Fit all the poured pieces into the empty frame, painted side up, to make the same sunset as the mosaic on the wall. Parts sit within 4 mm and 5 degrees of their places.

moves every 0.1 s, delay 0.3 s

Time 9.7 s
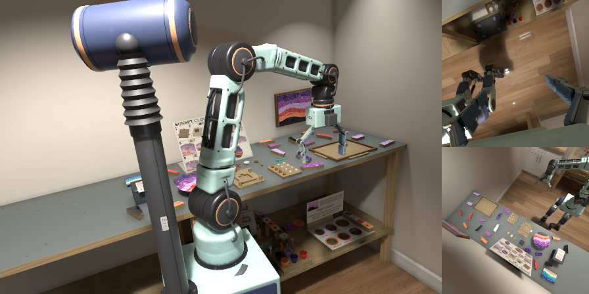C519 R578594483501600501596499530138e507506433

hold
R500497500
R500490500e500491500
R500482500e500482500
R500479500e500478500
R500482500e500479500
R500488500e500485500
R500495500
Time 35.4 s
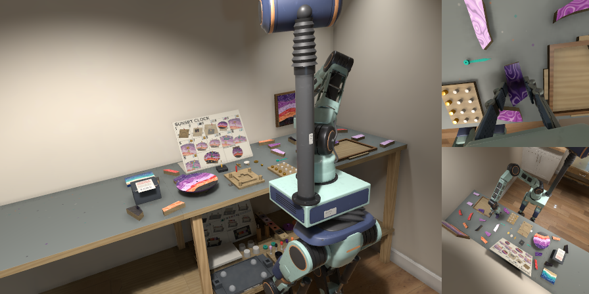C519 R601640633500600500582500557044e617527557

R538501530501450500500
R538503531501452499500
R537507530501458499500
R531511526501467499500
R521516517501480499500
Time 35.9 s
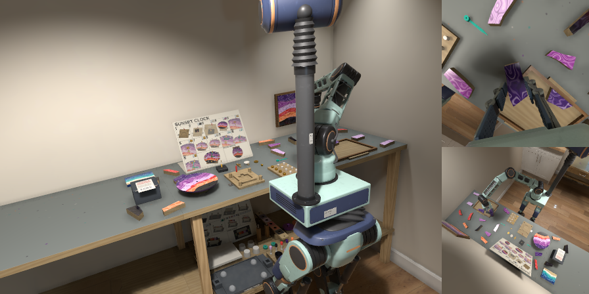C519 R619634648499600499510501599044e626542563

R510517508501492499500
R503512503
R501505501
R500502501
hold
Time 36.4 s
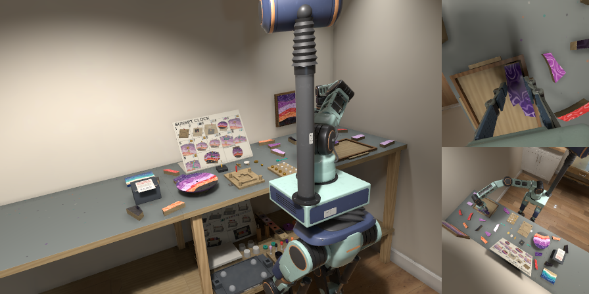C519 R633640659500600499461501592044e624559572

R500500500
hold
hold
hold
hold
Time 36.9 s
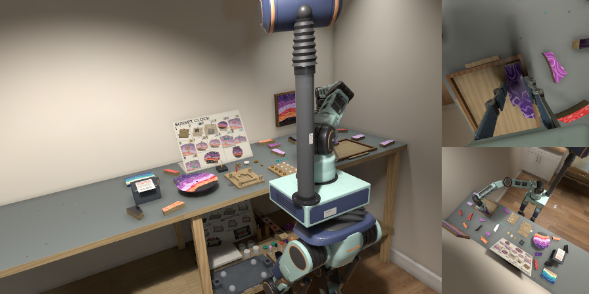C519 R633642659500600500461500592044e624560572

R499502499
R498504498501499500500
R499505498
R499505499500500501500
R499506500
R500506500
R500505500
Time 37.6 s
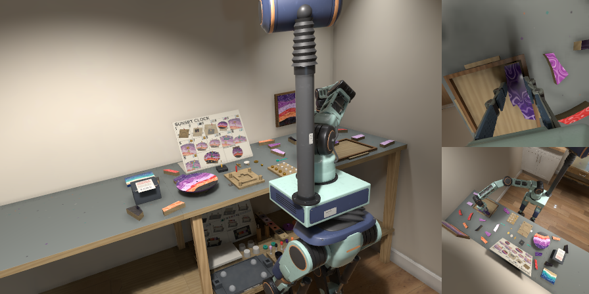C519 R633643658500600501460499592044e626559571

R500505500
R499504501
R497502503
R497501504
R498501503
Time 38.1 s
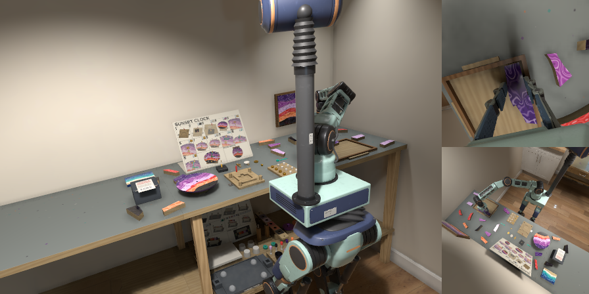C519 R633646658499600500461500592044e626561571

hold
R500500500
hold
R500500500
hold
R500500500500500500510
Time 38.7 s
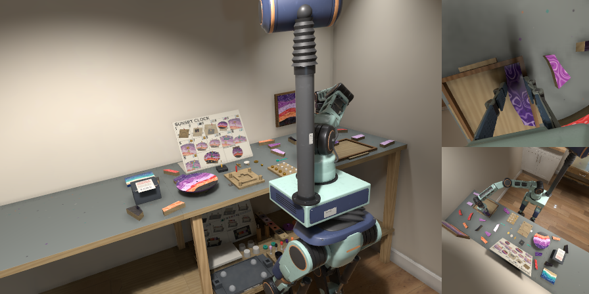C519 R632647659500600500461500592044e624562573

R500500500500500500508
hold
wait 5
R500494500e502500498
R499486500
R493472498
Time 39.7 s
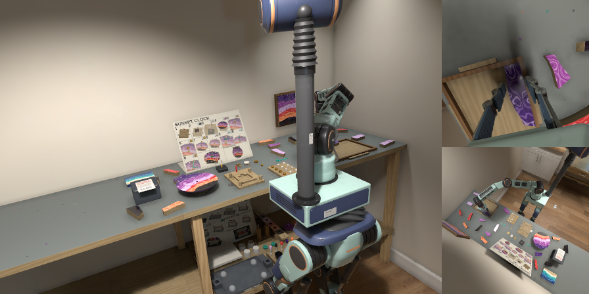C519 R632647659500600500461500592052e624562573

R483463495500499500504
R465469490500498500500
R448482486500498501500
R440493484499498501500e495475491
R439498482499498501500e493480494
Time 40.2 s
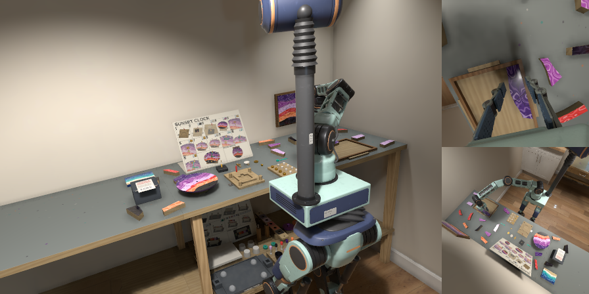C519 R628636659500600501460499592053e624556571

R440500483500497501500e491483496
R439500483500497501500
R438500483499497502500
R438499483499497502500
R438499483499497502500e482491504
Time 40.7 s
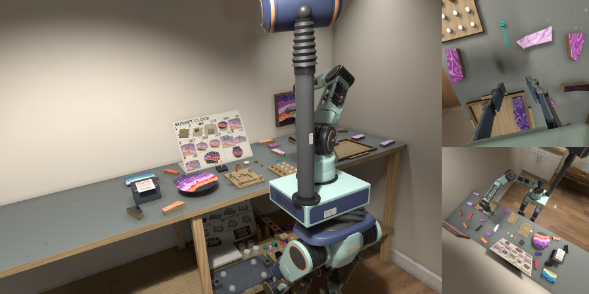C519 R598632649499600501456499590056e621542566

R438500483500497502500e481494506
R440500484500497501500e478495507
R441499484500497501500e476496508
R438499483500497502500
R439500483499496502500
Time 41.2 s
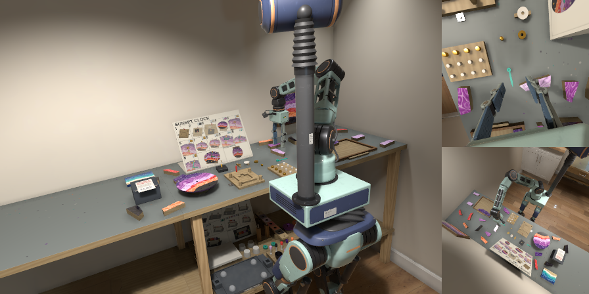C519 R564632639497600500451498587056e611535567

R440500484499496501500
R439500484500497501500e469502510
R439500483500497502500e469504510
R440500483500497502500e467505509
R438500484500497502500e463506508
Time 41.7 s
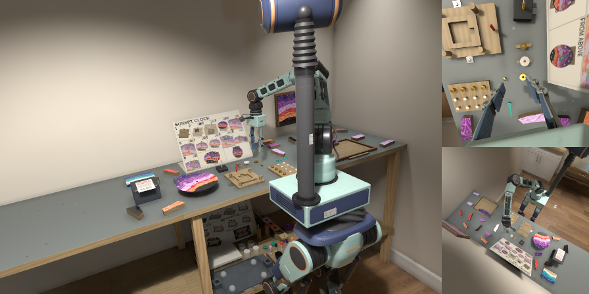C519 R532631630495600499446498584056e595534572

R439500484500497501500e462508506
R440499484501497501500e461510505
R440500483501497502500e459510503
R438500483500497502500e456512501
R439500484500497501500e454514498
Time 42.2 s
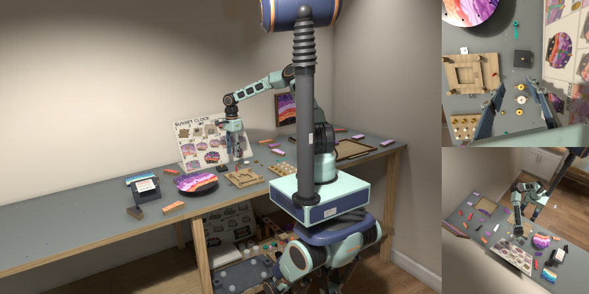C519 R498631620494600499441497581056e575537576

R439500484500497501500e453516495
R438500483501497502500e451518493
R439500484501498502500e451520489
R439501484501498501500e446525484
R441509485501498501500
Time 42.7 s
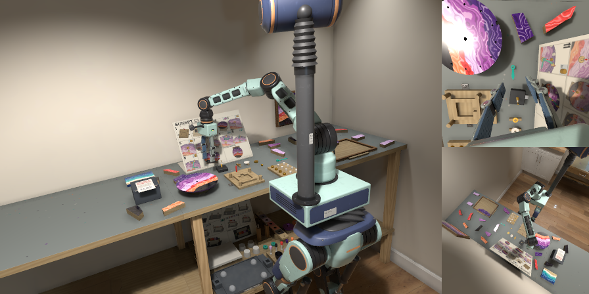C519 R465631610492600498437496577056e550544576

R448517486
R468523491500499501500
R486524497
R497516502
R499506501501500501500
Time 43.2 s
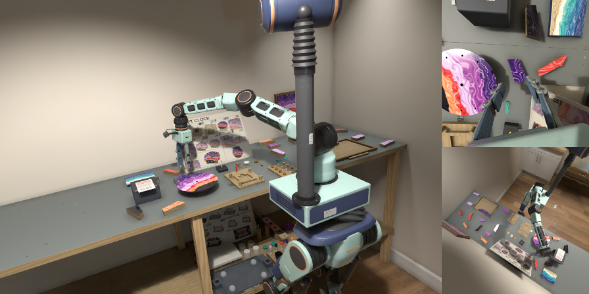C519 R434635600491600498434495575056e521560565

R500501501
hold
hold
hold
hold
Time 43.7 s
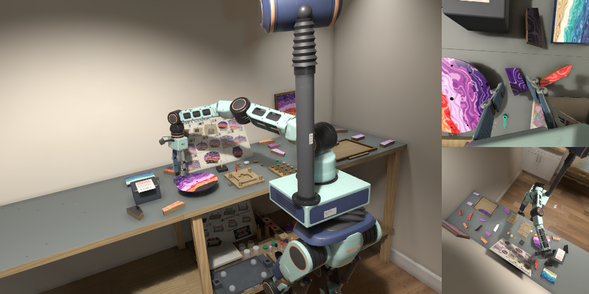C519 R430642599490600499434495575056e517565564

R499506501
R498512501500500501500
R497515500
R499514500
R500510500
R500505501
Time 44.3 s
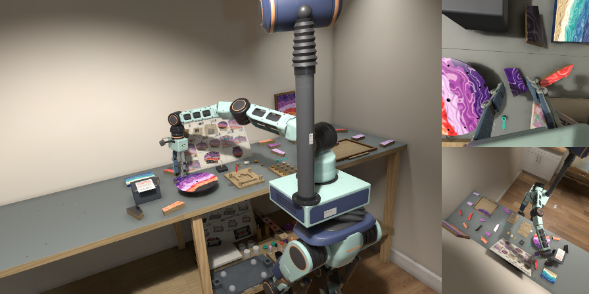C519 R430644600490599499434494575056e517566564

R500502501
hold
R500500499499500500460
R500499500499500500460
R500500500500500500460
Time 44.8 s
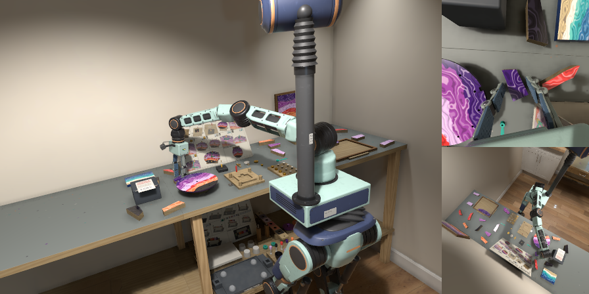C519 R430649600489599499434494575056e517569564

hold
R500500500
R500500500500500500460
R500500500500500500460
R500500500500500500490
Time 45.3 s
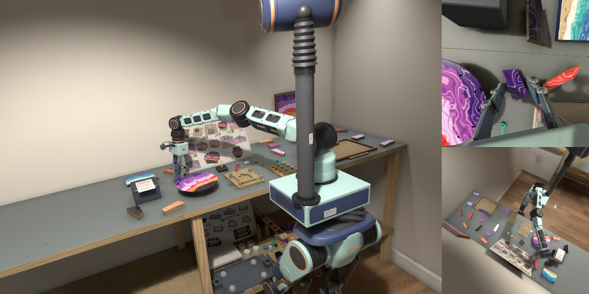C519 R430649600489599498434494575054e517569564

R500500500500500500490
R500500500500500500490
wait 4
R500494500
R500486500
R503470501500501500500
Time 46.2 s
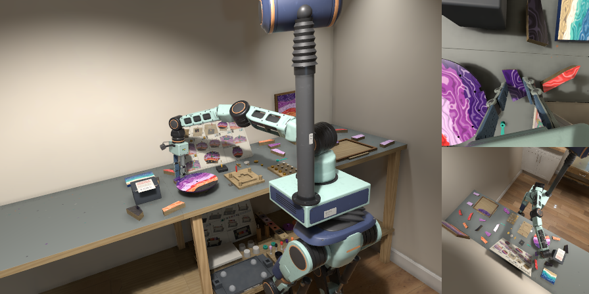C519 R430649600489599498434494575039e517569564

R510458502500502500500
R528458507500502500500e531466514
R546470511499503500500e548464522
R557484515499503500500e557467523
R562495515499504499500
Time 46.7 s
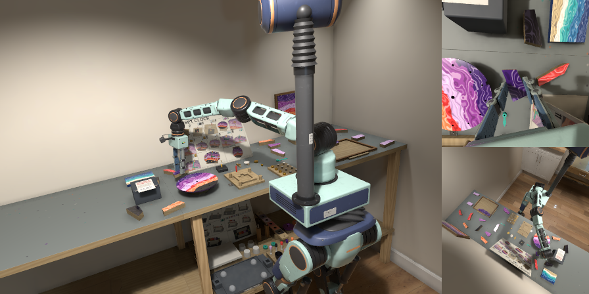C519 R431637600489599499435494576039e519561564

R561500515499504499500
R562501516499504499500
R561500515499504499500e550484505
R562500515500504499500
R561500515500504500500
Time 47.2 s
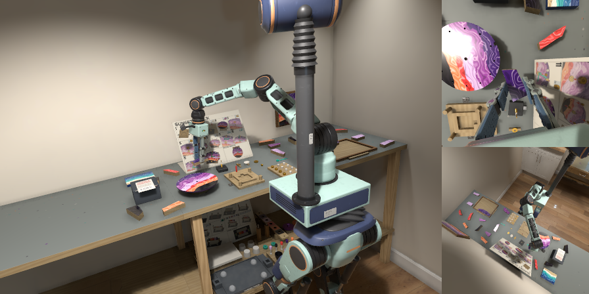C519 R460629609489599500440493580039e548544575

R560500515499505500500
R562500516499505499500e543491495
R562500516499505499500e542493493
R561500516500505499500e540494491
R560499515500505499500
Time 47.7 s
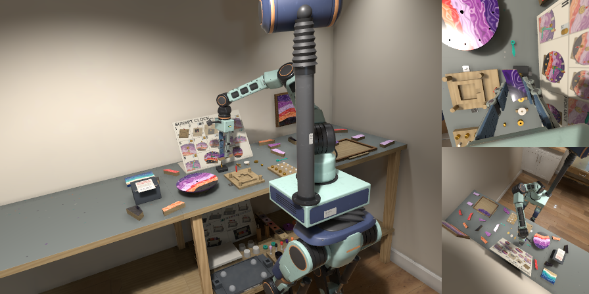C519 R493629618489599501447494584039e575535575

R561500515500505499500
R561501515500505500500
R561500516500505500500
R561499516500505500500e531503489
R561500516500505499500e530506490
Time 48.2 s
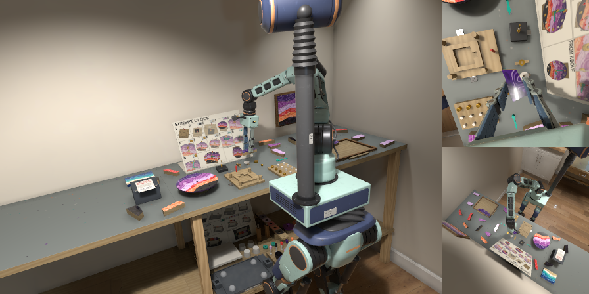C519 R526629627489599501455494589039e596531570

R560500516500505499500
R561500516500505500500
R560501515500504500500
R561501516500504499500
R561500516500505499500e520512495
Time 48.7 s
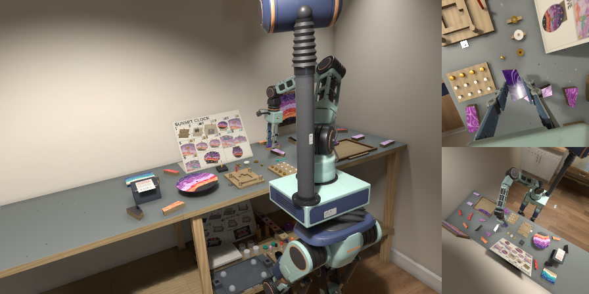C519 R560629636490599502464494593039e613532564

R561500516500505500500
R562500516500504500500
R560500516500503499500
R560501516501504499500
R560506515501504499500e511525507
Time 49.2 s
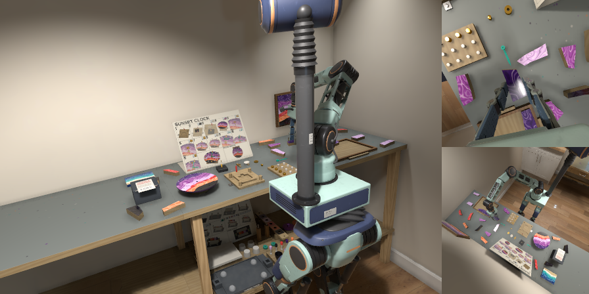C519 R593629645489599503472494596039e625538561

R555513514
R536521510500502499500
R516523505
R504516502
hold
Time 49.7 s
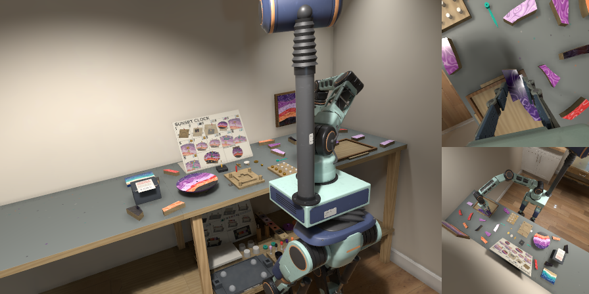C519 R625632654489599503477494597039e630551564

hold
hold
hold
B500497500
B500492500
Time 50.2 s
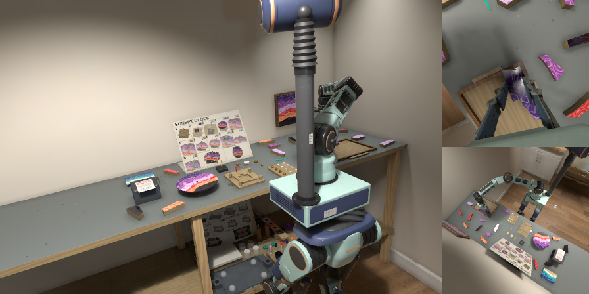C519 R629638655490599504478494597039e631555566

B501486500
B501481501
B501476501
B500472501
B500469500
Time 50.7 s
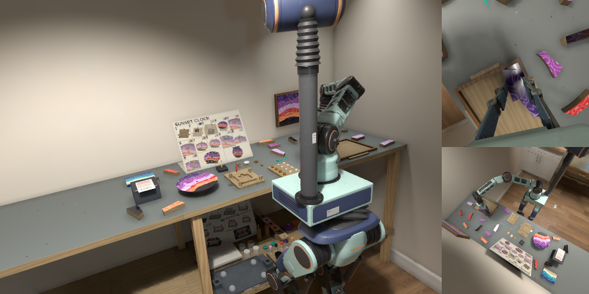C519 R633638657490599504478494597039e633555567

B501467500
B501466501
B501464501
B501463501
B501464501
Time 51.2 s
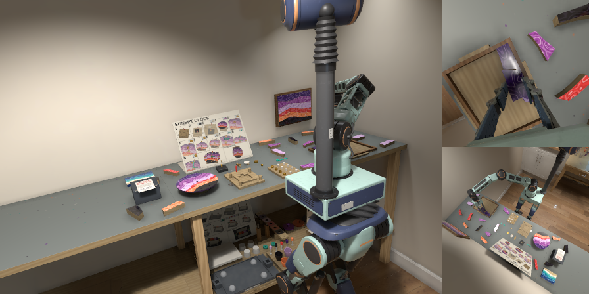C519 R647638664490599503478494597039e647555574

B501467501
B500469500
B500473500
B501477500
B501482501
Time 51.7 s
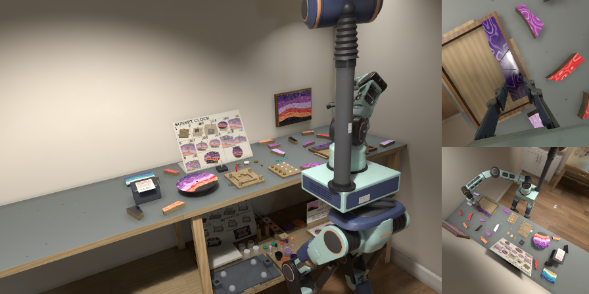C519 R664638672490599503478494597039e664555582

B500487501
B500492500
hold
hold
hold
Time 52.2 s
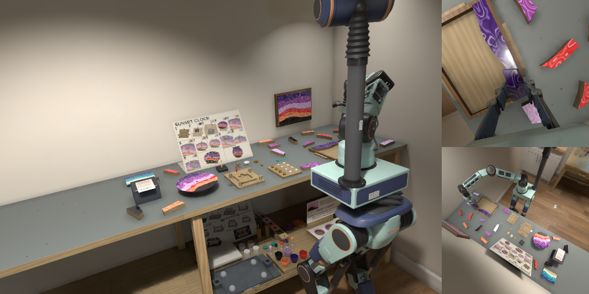C519 R673638677490599503478495597039e675555587

hold
hold
R500502499
R500504497
R500507498
R501508499
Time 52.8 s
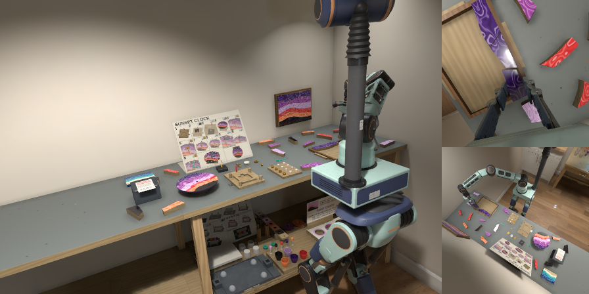C519 R673638677490599503478494597039e675555587

R500508500
R500504500
R500501500
hold
hold
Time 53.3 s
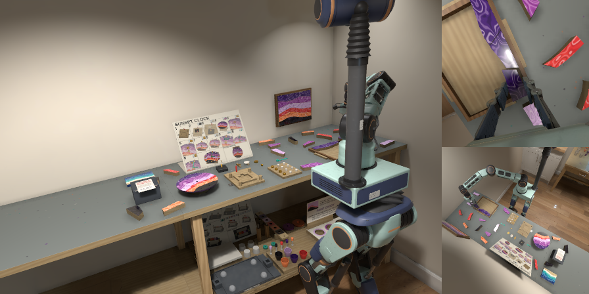C519 R673642676490599503478494597039e676556587

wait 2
R500501500
R500502501501499500500
R500504501
R500505501
R500505501
R500505500
R500506500
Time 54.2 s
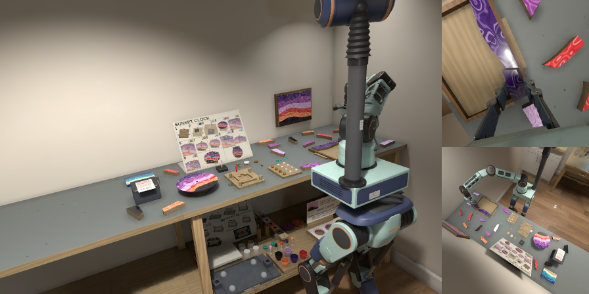C519 R673643676490599504477494597039e677557587

R500506500
R500505500
R499503502
R499502504
R499501505
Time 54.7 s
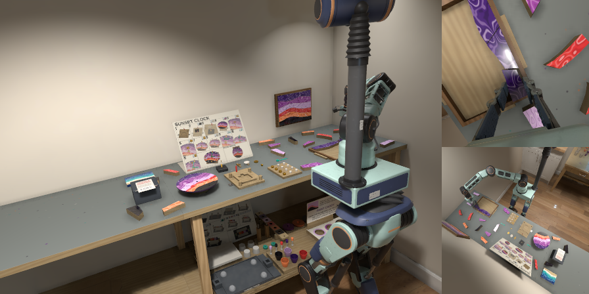C519 R673646677490599504477494597039e677558587

R500501503
hold
R500500500
hold
R500500500
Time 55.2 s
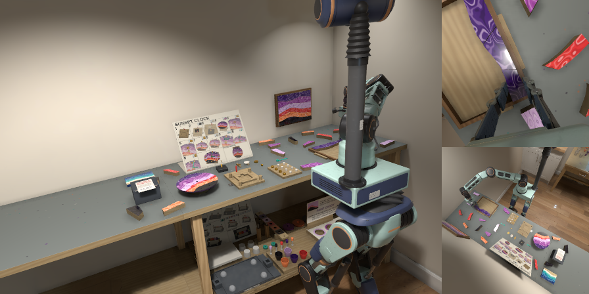C519 R673647678490599504477494597039e675560589

hold
R500500500500500500510
R500500500500500500508
hold
hold
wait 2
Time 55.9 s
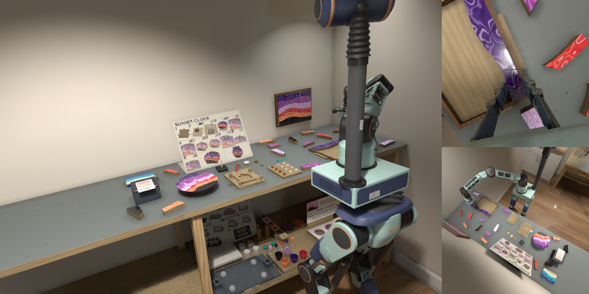C519 R673647678490599504477494597046e676560589

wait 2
R500494500
R498487500
R487477502500501500500
R472472504500502500512
R455478506500502499500
R444491507500502498500e481487508
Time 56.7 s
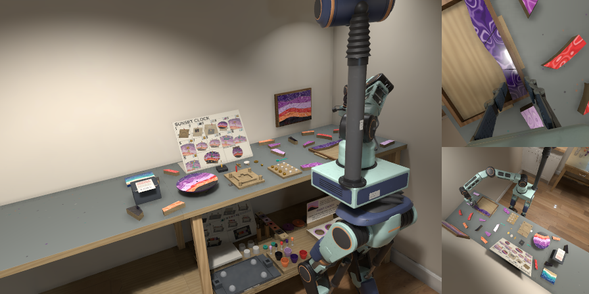C519 R673644678490599504477494597048e675558589

R439499508500503498500
R436499509501504498500
R437499508501504498500
R438500509501503499500
R438501508501503499500e468500515
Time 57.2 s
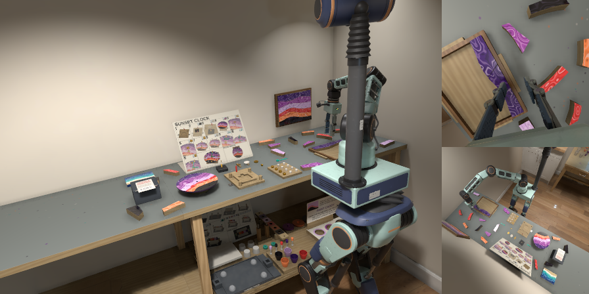C519 R648636681493600505481493598048e666550591

R438500509501504498500e466503514
R438500509501504498500
R437500509501503499500
R437500508502503499500
R438500508502503498500
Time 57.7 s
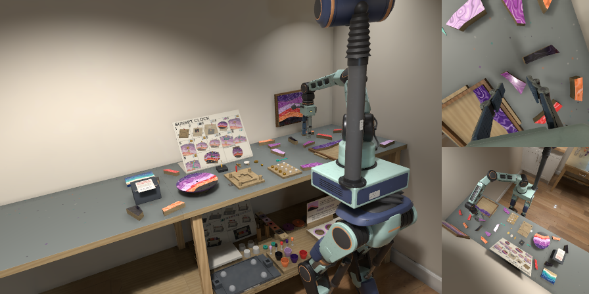C519 R614636685497600507488492599060e648548599

R439503509501503498500
R442506508501503499500
R460512506
R478515503
R492512502
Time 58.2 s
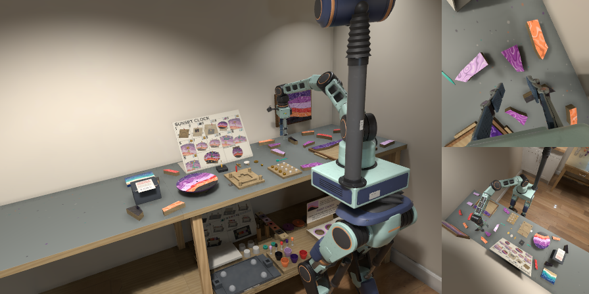C519 R579636688500600509494491599060e621554605

R497505501
hold
R500500500
hold
hold
